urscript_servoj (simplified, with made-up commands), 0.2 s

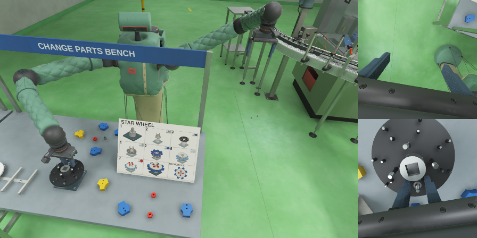R joints 98 39 -101 86 -84 84 52, 890 -213 89, 0 0 -100, -10 -100 0, 29. L joints 35 119 -11 98 119 -111 2, 419 739 514, 0 0 -100, 0 -100 0, 110. Torso joints 584. Base. Camera 1503 354 970, -75 -2 -66, -5 100 3
right: servoj([1.7026, 0.6727, -1.7556, 1.4991, -1.4643, 1.4713, 0.9073])
right: rq_move(187)
left: servoj([0.6192, 2.0808, -0.1942, 1.7136, 2.0824, -1.9455, 0.0330])
left: rq_move(0)
set_torso([0.584])
set_base([0.000, 0.000, 0.0000])

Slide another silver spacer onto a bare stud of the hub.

right: servoj([1.7227, 0.6730, -1.7430, 1.4962, -1.4506, 1.4982, 0.9043])
set_base([0.000, 0.000, 0.0001])
